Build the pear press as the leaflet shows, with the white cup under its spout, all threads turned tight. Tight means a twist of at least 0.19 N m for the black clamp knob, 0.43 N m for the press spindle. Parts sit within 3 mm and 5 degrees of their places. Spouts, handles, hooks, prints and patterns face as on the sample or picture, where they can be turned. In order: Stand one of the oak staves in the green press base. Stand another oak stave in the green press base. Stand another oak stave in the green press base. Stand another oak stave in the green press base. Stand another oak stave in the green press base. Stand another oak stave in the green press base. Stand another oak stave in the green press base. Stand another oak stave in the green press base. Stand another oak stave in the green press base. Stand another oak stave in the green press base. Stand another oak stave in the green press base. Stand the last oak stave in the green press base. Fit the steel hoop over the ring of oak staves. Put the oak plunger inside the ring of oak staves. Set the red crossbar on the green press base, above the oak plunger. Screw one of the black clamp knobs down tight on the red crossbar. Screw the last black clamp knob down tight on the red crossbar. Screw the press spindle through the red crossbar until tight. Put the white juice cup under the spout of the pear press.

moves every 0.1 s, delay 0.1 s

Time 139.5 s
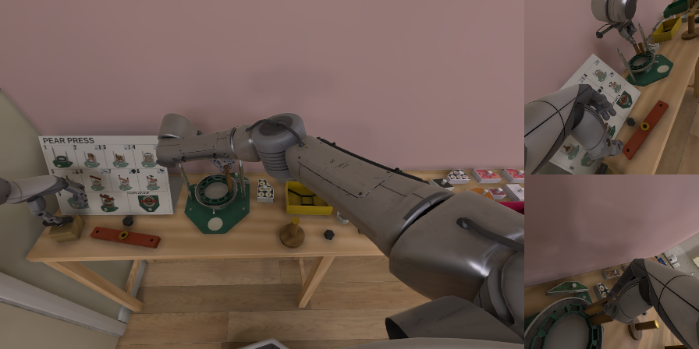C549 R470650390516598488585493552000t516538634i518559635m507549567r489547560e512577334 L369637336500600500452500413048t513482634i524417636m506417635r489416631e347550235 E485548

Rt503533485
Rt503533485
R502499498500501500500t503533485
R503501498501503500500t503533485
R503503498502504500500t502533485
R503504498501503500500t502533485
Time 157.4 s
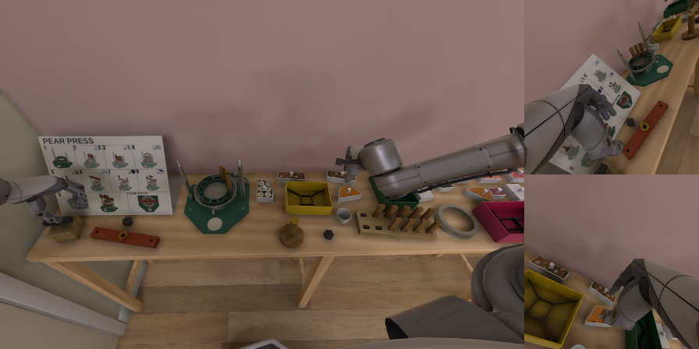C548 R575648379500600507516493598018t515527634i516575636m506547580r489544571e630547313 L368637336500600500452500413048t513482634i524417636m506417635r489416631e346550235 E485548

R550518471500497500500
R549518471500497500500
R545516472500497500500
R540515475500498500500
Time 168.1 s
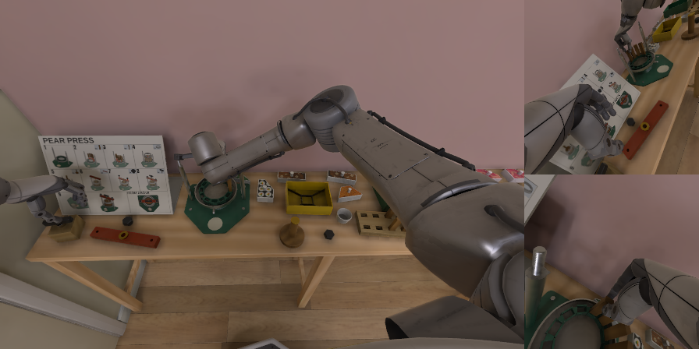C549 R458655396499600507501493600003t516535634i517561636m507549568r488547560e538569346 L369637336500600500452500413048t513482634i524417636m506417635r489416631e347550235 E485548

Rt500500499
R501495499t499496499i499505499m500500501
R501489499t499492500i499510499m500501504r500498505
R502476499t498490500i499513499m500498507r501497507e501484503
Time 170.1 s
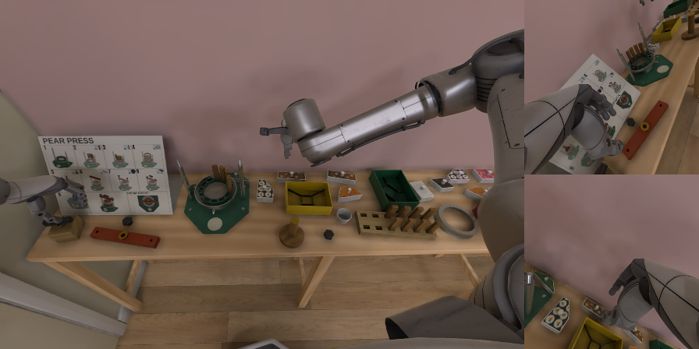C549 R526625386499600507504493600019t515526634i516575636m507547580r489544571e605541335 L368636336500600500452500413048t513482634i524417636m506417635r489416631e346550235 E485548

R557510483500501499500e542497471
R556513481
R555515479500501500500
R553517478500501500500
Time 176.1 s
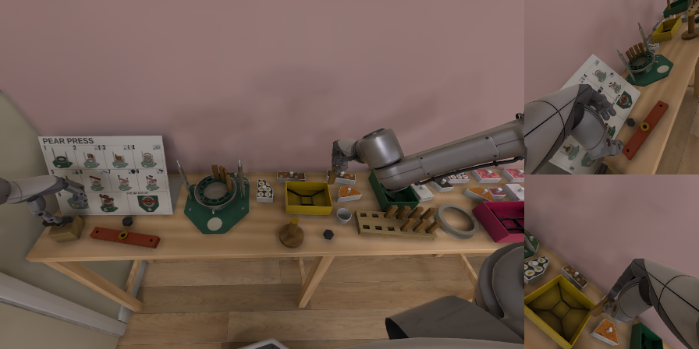C548 R559638381500600507488493599000t517538634i518559636m507548568r489547560e627541316 L368637337500600500452500413048t513482634i524417636m506417635r489416631e346551235 E485548

R450481524501494500500t504535484
R449483520501494500500t504535484e465495530
R447485517501494500500t504535484e461495530
R445488514500494500500t504535484e458496529
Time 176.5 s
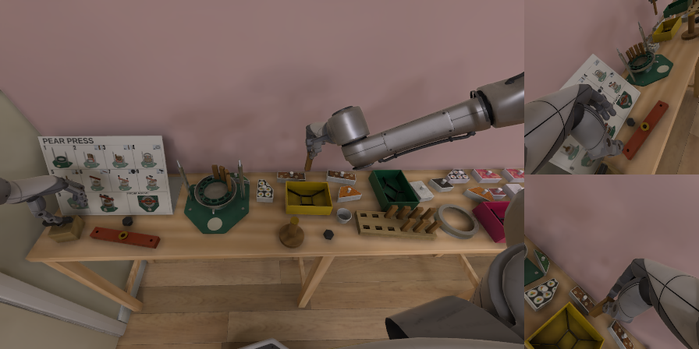C549 R538631391499600507479493598000t517538634i518559636m507548568r489547560e615539328 L368637336500600500452500413048t513482634i524417636m506417635r489416631e346551235 E485548

R444491509500494500500t504535484e457500527
R443493506501494500500t504535484e458501524
R443495502501493500500t504535484e457505522
R443498500500494500500t504535484e455505520
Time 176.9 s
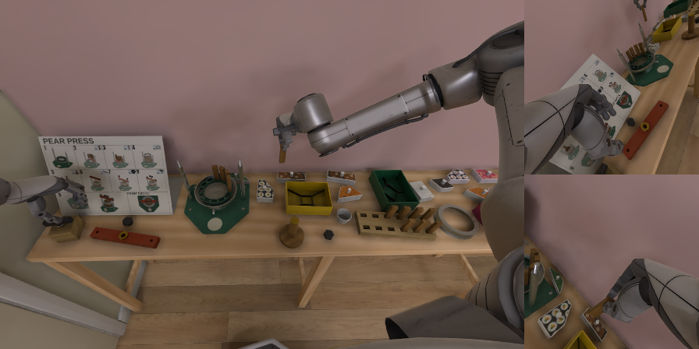C549 R515628396499600507471493595000t517538634i518559636m507548568r489547560e598538338 L368637336500600500452500413048t513482634i524417636m506417635r489416631e347551235 E485548

R443498499500494501500t504535484e453505518
R443499498501494501500t504535484e454505515
R443498497501494501500t504535484
R444499497501495500500t504535484
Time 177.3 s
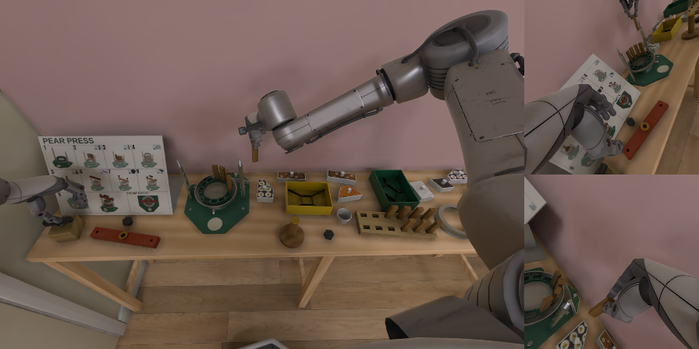C549 R491627396498600507462493592000t517538634i518559636m507548568r489547560e580539345 L368637336500600500452500413048t513482634i524417636m506417635r489416631e347551235 E485548

R444499498500495500500t504535484e450505508
R444499498500495500500t504535484e448506506
R445501498501495501500t504535484e449509503
R451508497501496501500t504535484e453513500
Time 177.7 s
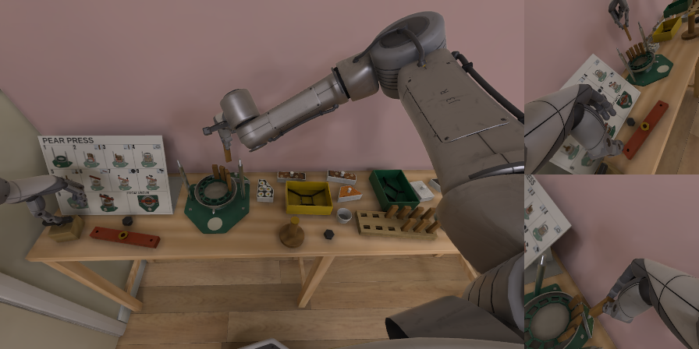C549 R468627395498600506456494589000t517538634i518559636m507548568r489547560e560541349 L368637336500600500452500413048t513482634i524417636m506417635r489416631e347551235 E485548

R464522498501497501500t504535484i507467482 Le500504503
R478533499501497500500t504535484
R491540499t504535483
R500543498500498501500t504535483
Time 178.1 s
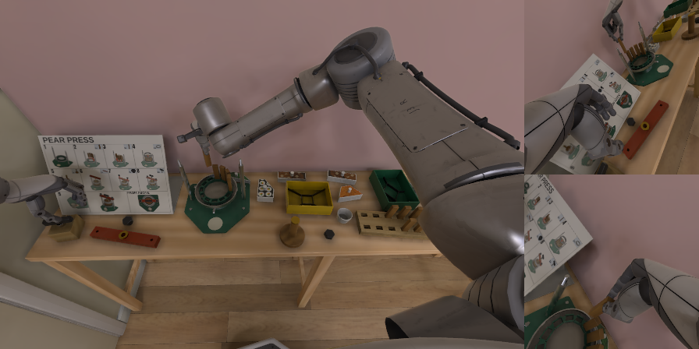C548 R452635395498600507451493587000t517538634i517559636m507548568r489547560e545548349 L369636336500600500452500412048t513482634i524417636m506417635r489416631e347550235 E485548

R503531499t504535483
R503519499t504535484
R502509499t504535484
Rt504535484
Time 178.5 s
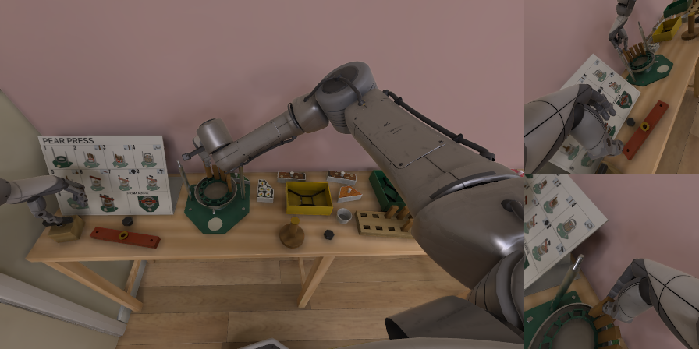C549 R451649394497600506450493586000t517538634i517559636m507548568r489547560e543561348 L369637336500600500452500413048t513482634i524417636m506417635r489416631e347550234 E485548

R501501499t504535484
Rt504535484
Rt504535483
R502498500t504535483
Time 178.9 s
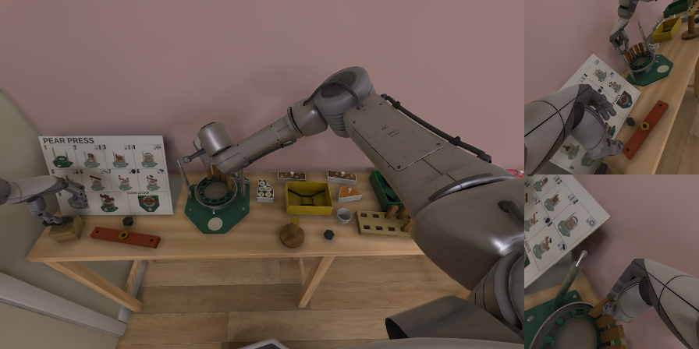C549 R451650395497600507450493586000t517538634i517559636m507548568r489547560e543561348 L369637336500600500452500413048t513482634i524417636m506417635r489416631e347550235 E485548

Rt503535484
Rt503535484
R503498498t503535483
Rt503535483
Rt503535483
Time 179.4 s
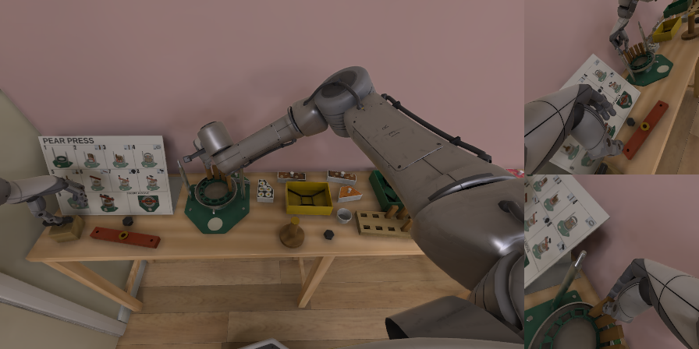C549 R451650395497600507450493586000t517538634i517559636m507548568r489547560e543561348 L369637336500600500452500413048t513482634i524417636m506417635r489416631e347550235 E485548

Rt503535484
Rt503535484
Rt503535484
Rt503535484
Rt503535484
Rt503535483
Rt503535483
Rt503535483
Rt503535483
Rt503535484
R501500499t503535484
R500502499500501499500t503535484
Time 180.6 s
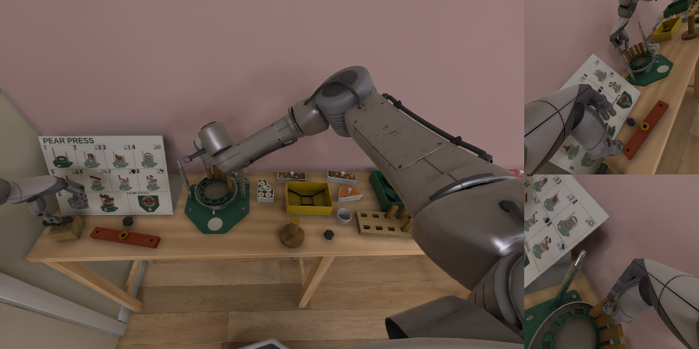C549 R451650395497600507450493586000t517538634i517559636m507548568r489547560e543561348 L369637336500600500452500413048t513482634i524417636m506417635r489416631e347550235 E485548

R499503499500501498500t503535484
R500503499t503535484
R501504499t503535483
R502504499t503535483
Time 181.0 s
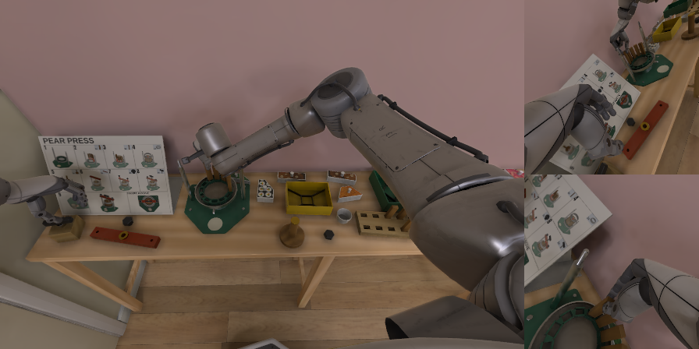C549 R451651395499600507450494587000t517538634i517559636m507548568r489547560e542562348 L369637336500600500452500413048t513482634i524417636m506417635r489416631e347550235 E485548

R502504499t503535483
R502504499t503535483
R501504499t503535484
R501505499t503534484
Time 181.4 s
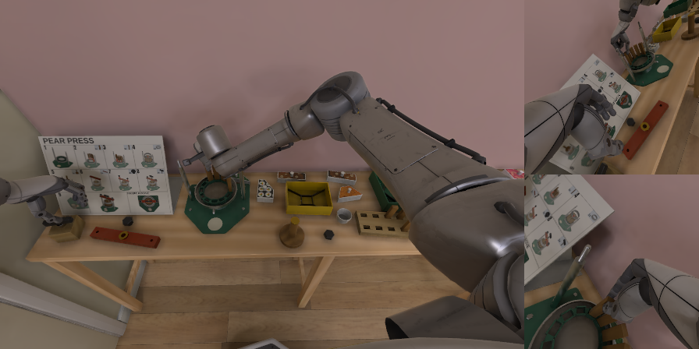C548 R450653395499600507450494587000t517538634i517559636m507548568r489547560e541564347 L368637336500600500452500413048t513482634i524417636m506417635r489416631e347550235 E485548

R502507499t503534484
R502499499t503534484
Rt503534484
Rt503535484
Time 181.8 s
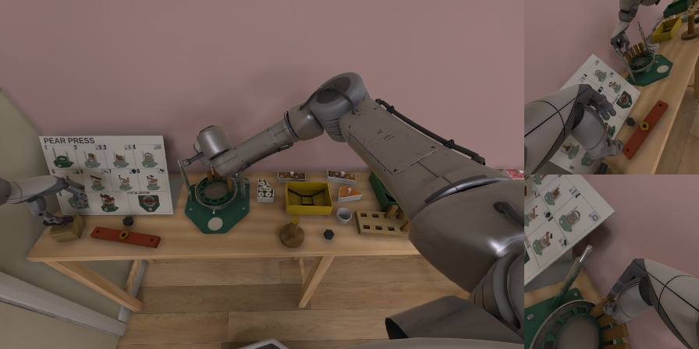C548 R450653395499600507450494587000t517538634i517559636m507548568r489547560e541564347 L369637336500600500452500413048t513482634i524417636m506417635r489416631e347551235 E485548

Rt503535484
Rt503535484
Rt503535483
R502500498t503535483
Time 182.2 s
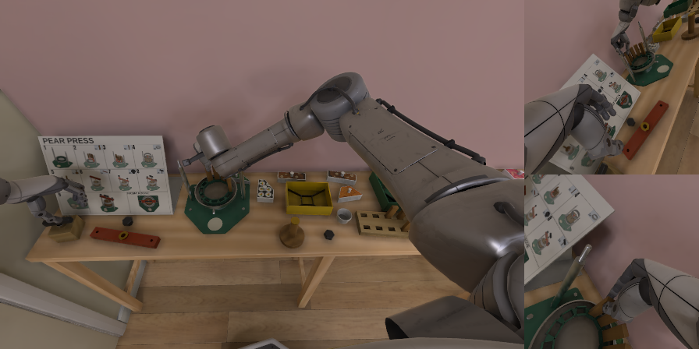C548 R450653395499600507450494587000t517538634i517559636m507548568r489547560e541564347 L369637336500600500452500413048t513482634i524417636m506417635r489416631e347550235 E485548

R502502498t503535483
R501505498500500501500t503535483
R501505499t503535483
R502504499t503535483
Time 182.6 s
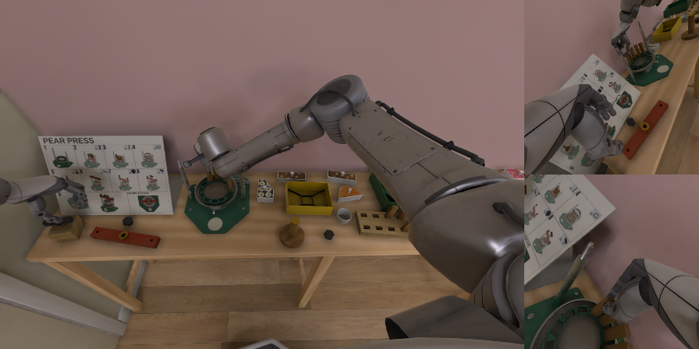C549 R450655394498600507450494587000t517538634i517559636m507548568r489547560e542565347 L369637336500600500452500413048t513482634i524417636m506417635r489416631e347550235 E485548

Rt502535484
R501499498t502535484
Rt502535483
Rt502535483
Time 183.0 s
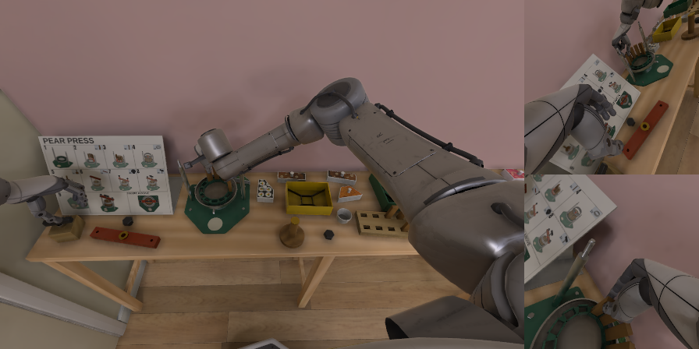C549 R450655394498600507450493587000t517538634i517559636m507548568r489547560e542566347 L369637336500600500452500413048t513482634i524417636m506417635r489416631e347550235 E485548

Rt501520493i504480492
Rt500502500i500498500
R502498499t500499500i498500500
Rt500499500i495500499
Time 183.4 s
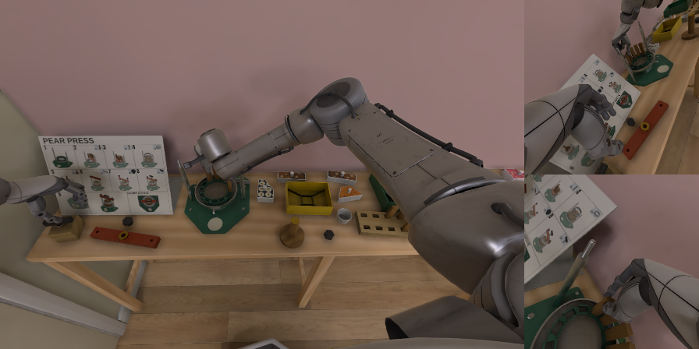C549 R450655394498600507451493587001t516537635i521561637m507548568r489547560e542566347 L369637336500600500452500413048t513482634i524417636m506417635r489416631e347550235 E485548

Rt500500499i499500499
Rt500500499i499501499
R501496499t499497499i498504499
R501490499t499493500i498509499m500498504r500498505
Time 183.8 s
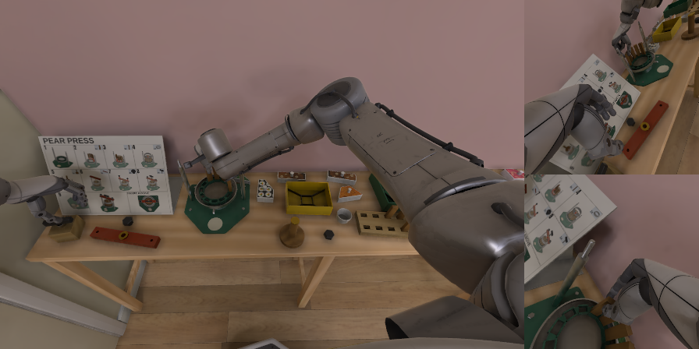C549 R450655394498600507450493587005t516535634i517563635m507548568r489547560e542566347 L369637336500600500452500413048t513482634i524417636m506417635r489416631e347550235 E485548

R503478499500501500500t499491500i499511500m500497505r500497507
R505464499500502500500i499509500m500500506r500497507e503472504
R513455500500502500500m500500504r500499505e511464505
R526456501500503500500r500500504e524465504
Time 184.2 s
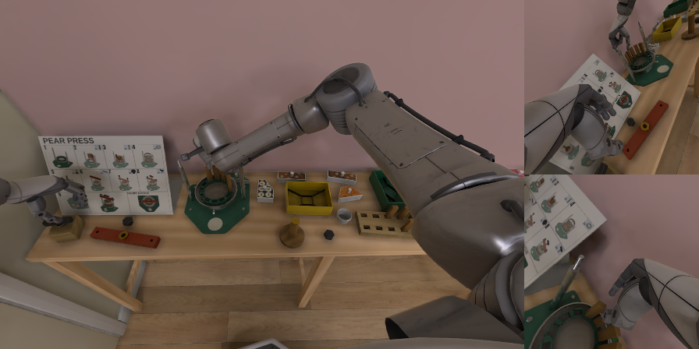C549 R451645394498600507452493587018t515527634i516574635m507547574r489544568e544560348 L369637336500600500452500413048t513482634i524417636m506417635r489416631e347550235 E485548

R541465503500504500500m499500502e535472504
R552478505500504500500m499500502e543482501
R559490505500505500500t500501500m500500502e547489499
R562497505499505500500m500500502e546493495
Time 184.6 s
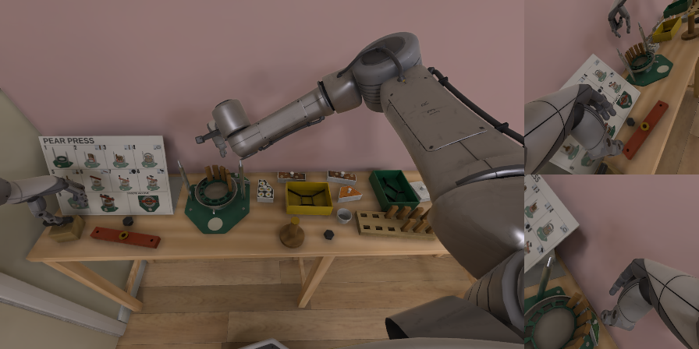C549 R471633396498600508457492590018t515526634i516575635m507546577r489544571e563547349 L369637336500600500452500413048t513482634i524417636m506417635r489416631e347551235 E485548

R561500505499505500500i500499500m500500502e545494494
R560501505499505500500m500500503e545497491
R560498505500506500500e543495489
R562502503499507499500m500501502e543499487
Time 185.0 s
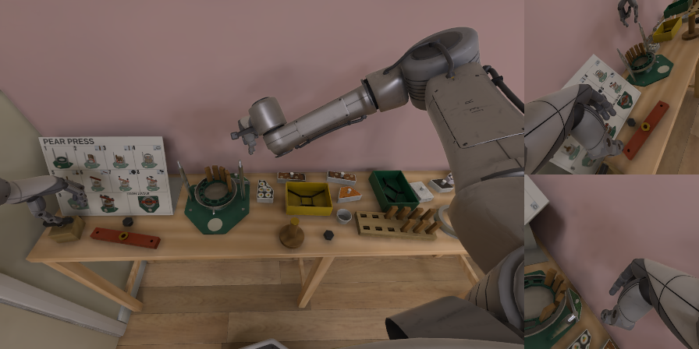C549 R495632398498600507464493593017t515527634i516575635m507546579r489544571e582544345 L368636336500600500452500413048t513482634i524417636m506417635r489416631e347550235 E485548

R561498504500507500500e539494486
R560501503500506500500
R561504500500506500500
R560505496499507500500
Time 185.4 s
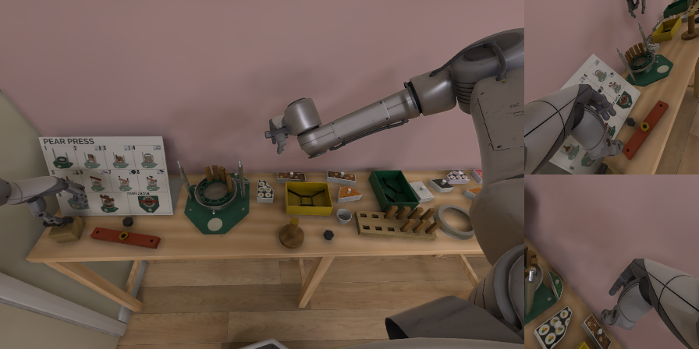C548 R516633400499600508472492596018t515527634i516575635m507547580r489544571e595544340 L368637336500600500452500413048t513482634i524417636m506417635r489416631e347551235 E485548

R559506492500507500500e537498478
R558508487500507500500
R556510484500506500500
R554512480499506500500
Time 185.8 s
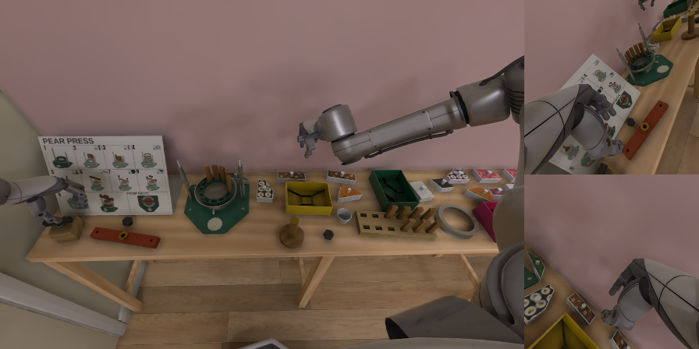C549 R540636396499600508481492598018t515527634i516575635m507547580r489544571e611543331 L368637336500600500452500413048t513482634i524417636m506417635r489416631e346551235 E485548

R553514477500507500500
R552515475500507500500e528501473
R552516473500506500500e526500472
R551515473500506500500e525499471
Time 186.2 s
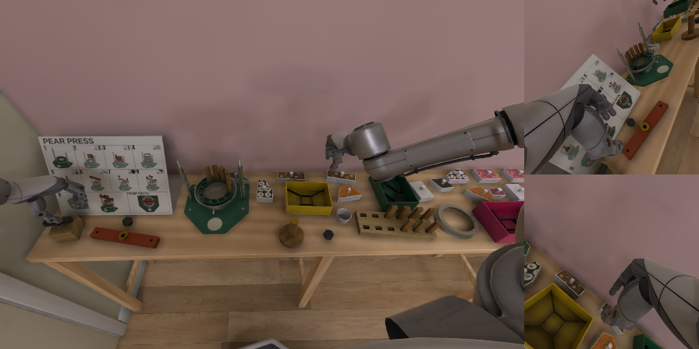C548 R564642386500600508491492599018t515527634i516575635m507547580r489544571e628544316 L368637336500600500452500413048t513482634i524417636m506417635r489416631e346551235 E485548

R551516473499506500500e523500471
R551515473499506501500e521497471
R551515473500505501500
R552515473500505500500
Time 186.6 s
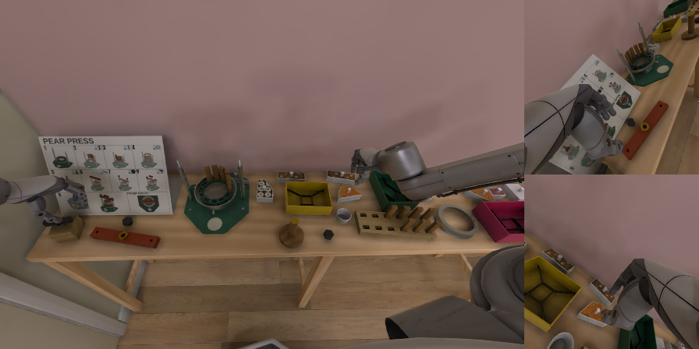C548 R584649376500600508499492600018t515527634i516575635m507547580r489544571e637543303 L368637337500600500452500413048t513482634i524417636m506417635r489416631e346551235 E485548

R551516474500505500500
R551516474500505500500
R549515474500504500500
R544513477500503500500
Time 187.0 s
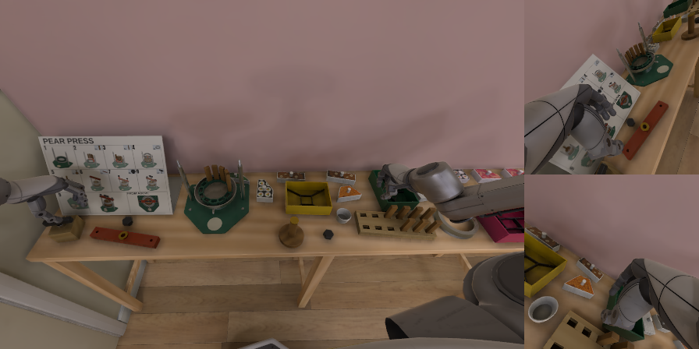C548 R603655367500600508505492600018t515527634i516575635m507547580r489544571e641542295 L368637337500600500452500413048t513482634i524417636m506417635r489416631e346551235 E485548

R533513482499502500500
R519512489
R507510495500501500500
R502506498
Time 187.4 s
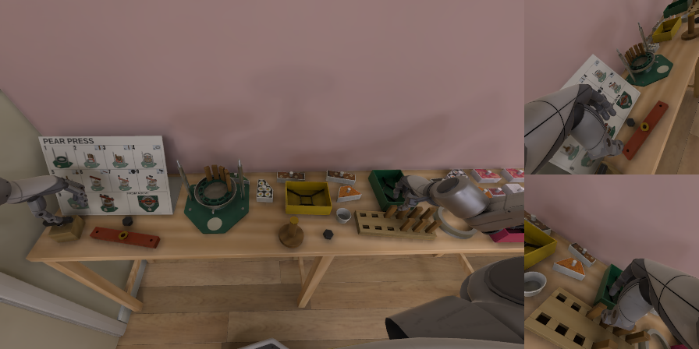C548 R614661361500600507508493599018t515527634i516575635m507547580r489544571e644543289 L368637337500600500452500412048t513482634i524417636m506417635r489416631e346551236 E485548

R501502499
hold
R500499499
hold
hold
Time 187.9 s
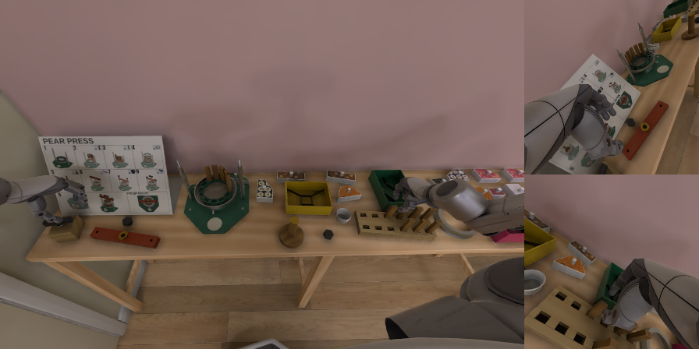C548 R615661361501600507508493599018t515527634i516575635m507547580r489544571e644543289 L368637337500600500452500413048t513482634i524417636m506417635r489416631e346551235 E485548

hold
hold
R498500499
hold
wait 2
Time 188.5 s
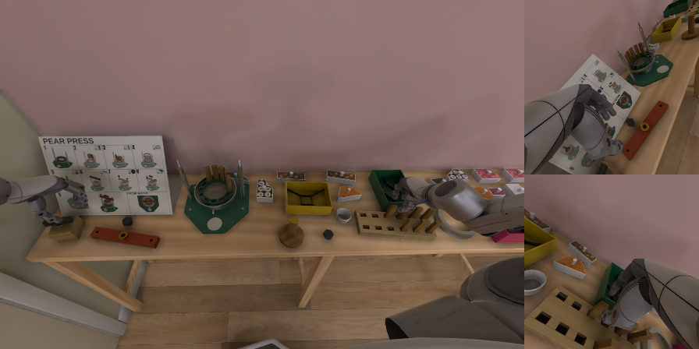C548 R614662361501600507508493599018t515527634i516575635m507547580r489544571e644544290 L368637337500600500452500413048t513482634i524417636m506417635r489416631e346551236 E485548

R500503499500499500500t500502500i500498500
R500507499t500504500i500496500
R500511499500499501500i500496500e497508508
R500513500t500503500i500496500
R500512500500499500500t500503500i500496500
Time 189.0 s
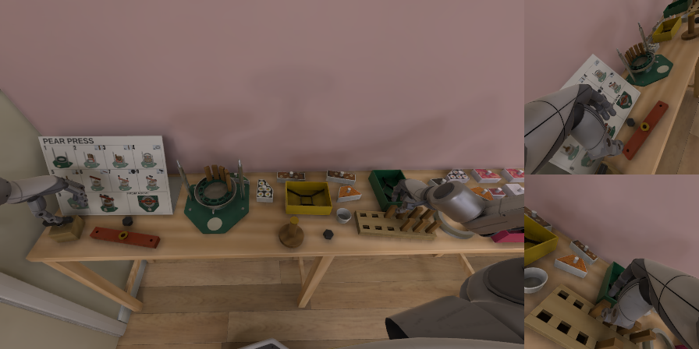C548 R614664361500600507507493599013t515530634i516572635m507547580r489544571e643545291 L368637337500600500452500413048t513482634i524417636m506417635r489416631e346551236 E485548

R500509499t500503500i500496500
R500504498t500503500i500495500
Rt501503500i501495500
Rt501503500i501495500
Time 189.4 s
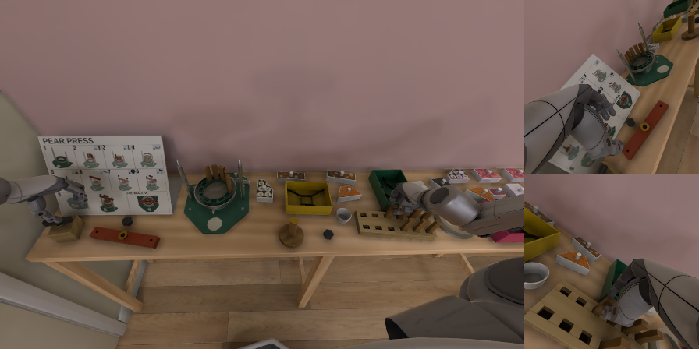C548 R614668361500600507506493600007t516534634i517567635m507547580r489544571e643548293 L368636337500600500452500413048t513482634i524417636m506417635r489416631e346551235 E485548

Rt501503500i501495500
Rt500503500i500495500
R500498499t500499500i500498500
R500493499t501512496i502488495m500500498r500500499
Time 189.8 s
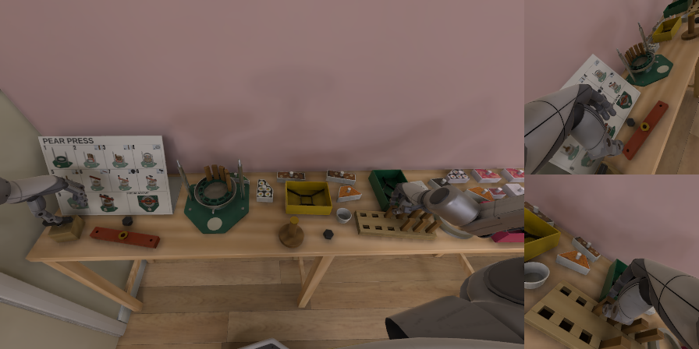C548 R614668361500600507506493600002t516536634i517562636m507547580r489544571e643548293 L368636337500600500452500413048t513482634i524417636m506417635r489416631e346551235 E485548

R500486499t503525490i505476488m500500496r500500497
R498480500t504534484i506469483
R493478502500499500500t504533485m500500497r500500497
R480479508500497500500t504532485m500500497r500500497
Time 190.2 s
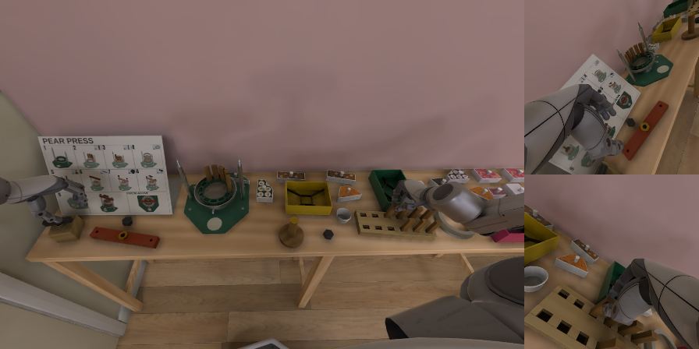C548 R614664361500600507507493600000t516538633i518559635m507547577r489544568e643545291 L368636337500600500452500413048t513482634i524417636m506417635r489416631e346551235 E485548

R467480515500496500500t504532485m500500497r500500497
R457480520500495500500t504532485m500500497r500500497
R452480522500493500500t504532486m500500497r500501497
R450480522500492500500t504532486m500500497r500501497e487500525
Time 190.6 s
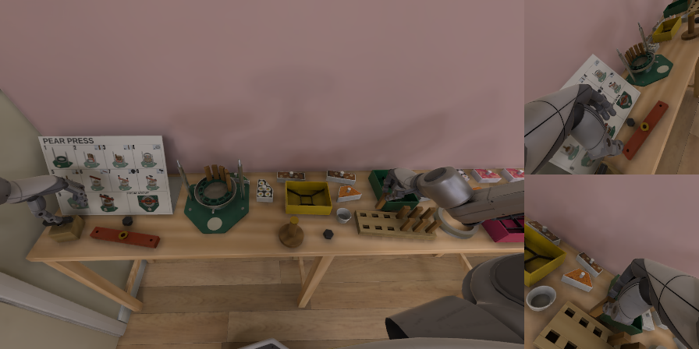C548 R600655368500600507500493600000t517538633i518559635m507547573r489544564e641542296 L368636337500600500452500412048t513482634i524417636m506417635r489416631e346551236 E485548

R449479522501492500500t504532486m500500497r500501497
R450478522501492500500t504532485m500500497r500501498
R450480522500491500500t504532485m500501497
R450479522500490500500t504532485r500501499
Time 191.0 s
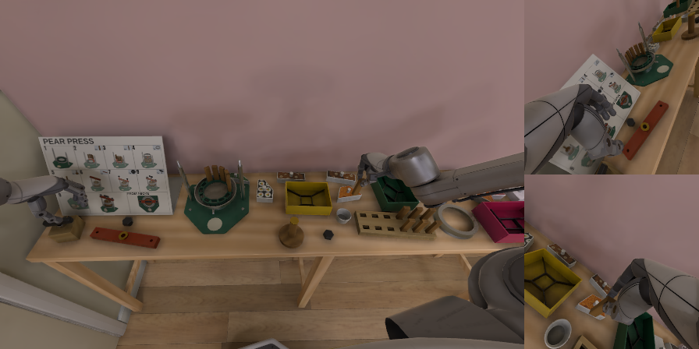C548 R582648376499600507490493599000t517538633i518560635m507547570r489545561e637543303 L368637337500600500452500413048t513482634i524417636m506417635r489416631e346551235 E485548

R449479522500489500500t504532485m500501499e475496532
R449479522501489500500t504532485
R450479523501489500500t504532485
R450479522501489500500t504532485
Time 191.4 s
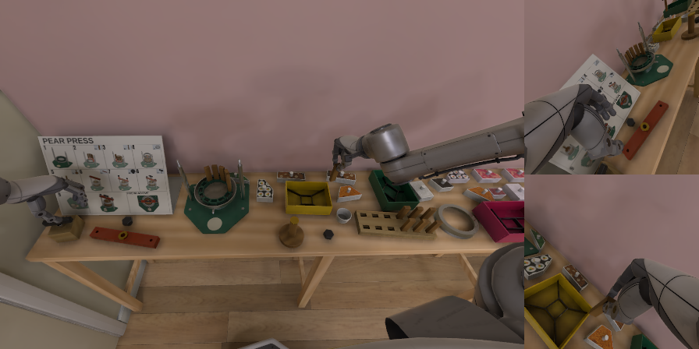C548 R561639385498600506476493597000t517538633i518560635m507549568r489546560e628540315 L368636336500600500452500413048t513482634i524417636m506417635r489416631e346551235 E485548

R449480521500489500500t504532485
R447482517500488500500t504532485e464490531
R446484514500488500500t504532485
R444486511501488500500t504532485
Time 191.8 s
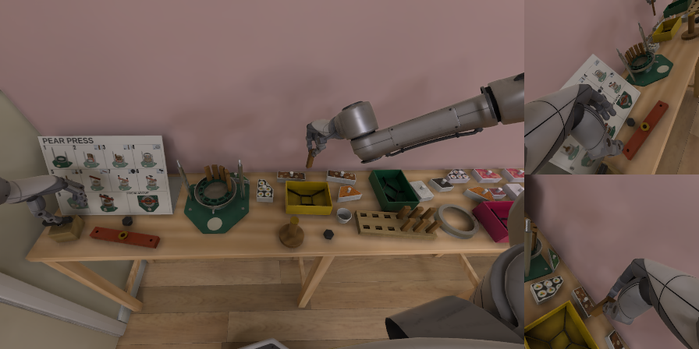C549 R537632395497600506458494591000t517538633i518560635m507549568r489546560e612536329 L368637336500600500452500413048t513482634i524417636m506417635r489416631e346551235 E485548

R444489507501489500500t504532485
R443491502501489500500t504532485e459497524
R443494498500488500500t504532485e458497522
R442497495500488500500t504532485e455499521
